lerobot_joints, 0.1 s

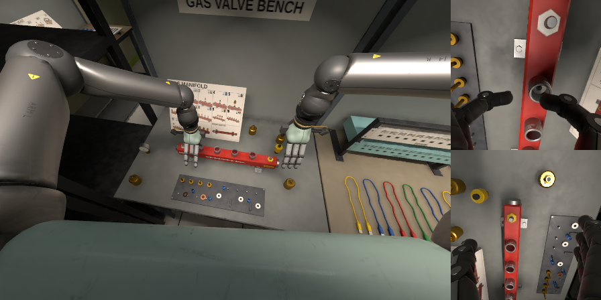R joints 111 44 -118 117 -72 8 -20, 471 -225 237, 0 0 -100, -100 -2 0, 126, tips 0 -75 145, 23 74 147, 0 74 147, -23 74 147. L joints 99 24 -128 93 -55 6 -29, 540 160 110, 0 0 -100, 99 -13 0, 31, tips 0 25 129, 23 -96 134, 0 -23 131, -23 -98 133. Torso joints 892. Base. Head 2 57. Camera 127 1 745, 54 2 -84, 4 -100 0
{"right_j1.pos": 111.2, "right_j2.pos": 44.3, "right_j3.pos": -117.6, "right_j4.pos": 117.2, "right_j5.pos": -71.9, "right_j6.pos": 7.6, "right_j7.pos": -20.4, "right_grip.pos": 100, "right_thumb_x.pos": 0.0, "right_thumb_y.pos": -75.3, "right_thumb_z.pos": 145.1, "right_index_x.pos": 23.0, "right_index_y.pos": 73.7, "right_index_z.pos": 146.7, "right_middle_x.pos": 0.0, "right_middle_y.pos": 73.7, "right_middle_z.pos": 146.7, "right_ring_x.pos": -23.0, "right_ring_y.pos": 73.7, "right_ring_z.pos": 146.7, "left_j1.pos": 98.7, "left_j2.pos": 24.3, "left_j3.pos": -127.8, "left_j4.pos": 93.4, "left_j5.pos": -55.1, "left_j6.pos": 5.5, "left_j7.pos": -29.4, "left_grip.pos": 24, "left_thumb_x.pos": 0.0, "left_thumb_y.pos": 25.5, "left_thumb_z.pos": 128.8, "left_index_x.pos": 23.0, "left_index_y.pos": -95.7, "left_index_z.pos": 134.0, "left_middle_x.pos": 0.0, "left_middle_y.pos": -23.0, "left_middle_z.pos": 130.5, "left_ring_x.pos": -23.0, "left_ring_y.pos": -98.1, "left_ring_z.pos": 132.8, "t1.pos": 892.4, "forward.pos": 0.0, "left.pos": 0.0, "turn_left.pos": 0.0, "pan.pos": 2.5, "tilt.pos": 57.0}

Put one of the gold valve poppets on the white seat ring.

{"right_j1.pos": 111.1, "right_j2.pos": 44.2, "right_j3.pos": -117.7, "right_j4.pos": 117.2, "right_j5.pos": -71.9, "right_j6.pos": 7.5, "right_j7.pos": -20.4, "right_grip.pos": 100, "right_thumb_x.pos": 0.0, "right_thumb_y.pos": -75.3, "right_thumb_z.pos": 145.1, "right_index_x.pos": 23.0, "right_index_y.pos": 73.6, "right_index_z.pos": 146.8, "right_middle_x.pos": 0.0, "right_middle_y.pos": 73.6, "right_middle_z.pos": 146.8, "right_ring_x.pos": -23.0, "right_ring_y.pos": 73.6, "right_ring_z.pos": 146.8, "left_j1.pos": 96.8, "left_j2.pos": 32.7, "left_j3.pos": -125.0, "left_j4.pos": 104.2, "left_j5.pos": -57.9, "left_j6.pos": -2.1, "left_j7.pos": -28.5, "left_grip.pos": 24, "left_thumb_x.pos": 0.0, "left_thumb_y.pos": 24.8, "left_thumb_z.pos": 128.9, "left_index_x.pos": 23.0, "left_index_y.pos": -99.3, "left_index_z.pos": 131.2, "left_middle_x.pos": 0.0, "left_middle_y.pos": -23.6, "left_middle_z.pos": 130.0, "left_ring_x.pos": -23.0, "left_ring_y.pos": -101.8, "left_ring_z.pos": 129.5, "t1.pos": 893.6, "forward.pos": 0.1, "left.pos": 0.0, "turn_left.pos": 0.0, "pan.pos": 2.5, "tilt.pos": 57.0}
